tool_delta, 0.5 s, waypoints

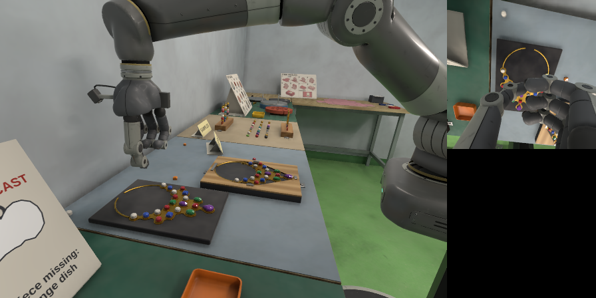R -170 210 507, 1 100 0, 11 0 99, 0, tips 0 0 173, 30 14 134, 0 18 135, -30 14 133. Base. Camera 1134, 2 33 94, 100 -5 0

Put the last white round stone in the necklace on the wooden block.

R534500513498509500500t500499503i500500499m500498498r500500500 B500500500
